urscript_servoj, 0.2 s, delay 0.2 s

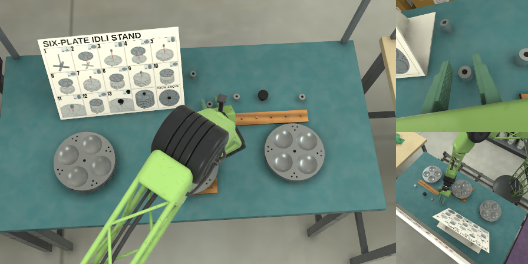R joints -18 70 91 120 45 19, 955 448 36, 34 76 -55, 91 -41 0, 33. Torso joints 873. Base. Camera 502 -48 1497, 23 27 -93, 79 -62 1
servoj([-0.3158, 1.2275, 1.5948, 2.1029, 0.7931, 0.3317])
rq_move(174)
set_torso([0.873])
set_base([0.000, 0.000, 0.0000])

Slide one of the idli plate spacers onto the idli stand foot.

servoj([-0.3162, 1.2605, 1.5768, 2.1185, 0.8013, 0.3118])
set_base([0.000, 0.000, 0.0004])
